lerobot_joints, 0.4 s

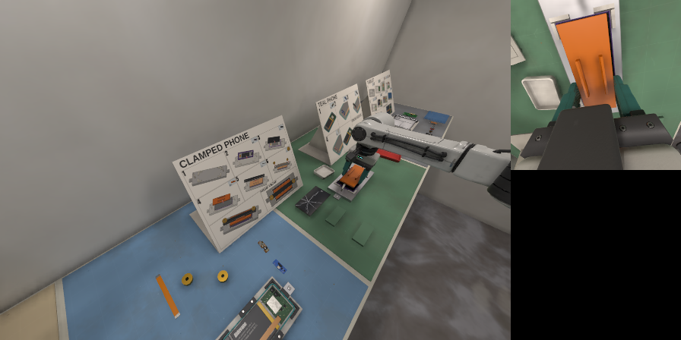R joints 98 77 -97 85 78 -82 79, 618 -526 48, 0 0 -100, -100 0 0, 57. Torso joints 411. Base. Head -44 40. Camera 503 136 540, 55 -53 -65, -69 -72 0
{"j1.pos": 97.7, "j2.pos": 77.3, "j3.pos": -96.9, "j4.pos": 84.9, "j5.pos": 77.6, "j6.pos": -82.1, "j7.pos": 79.0, "grip.pos": 61, "t1.pos": 411.1, "forward.pos": 0.0, "left.pos": 0.0, "turn_left.pos": 0.0, "pan.pos": -43.7, "tilt.pos": 40.4}

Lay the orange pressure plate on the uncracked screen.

{"j1.pos": 97.4, "j2.pos": 76.4, "j3.pos": -97.3, "j4.pos": 84.0, "j5.pos": 76.8, "j6.pos": -81.5, "j7.pos": 78.5, "grip.pos": 50, "t1.pos": 411.1, "forward.pos": 0.1, "left.pos": 0.1, "turn_left.pos": 0.0, "pan.pos": -43.7, "tilt.pos": 40.4}
